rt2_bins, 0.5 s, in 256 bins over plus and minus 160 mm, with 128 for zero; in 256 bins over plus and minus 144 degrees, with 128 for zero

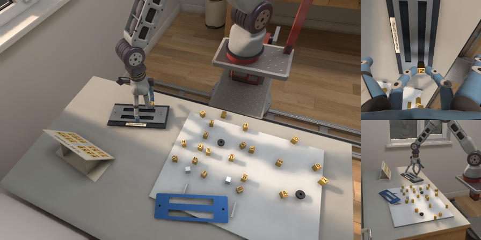R 730 -300 79, -1 0 -100, -95 -32 1, 126, tips 18 -98 131, 18 104 128, -18 15 150, -18 -15 150. Camera 1184 109 758, -50 -29 -82, -39 92 -8

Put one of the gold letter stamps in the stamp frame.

0 128 127 122 128 128 126 0 128 128 128 128 128 128 128 128 128 128 128 128
